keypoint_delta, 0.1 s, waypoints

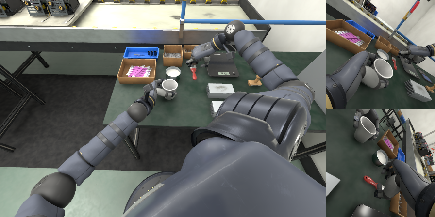R 173 458 570, 0 98 19, -100 0 2, 20, tips 16 22 106, 17 70 107, 6 44 74, -10 40 66, -21 39 59. L 36 464 434, 86 34 38, 40 0 -92, 57, tips 15 -9 124, 21 -82 125, 4 -81 125, -13 -80 122, -28 -78 109. Camera 521, 0 83 56, 100 0 0

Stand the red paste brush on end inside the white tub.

R500517502505500499496500500t500500500i500500500m500500500r500500501l500500501 L474488488494502512506502487t500487499i500505499m500503500r500502500l500501500
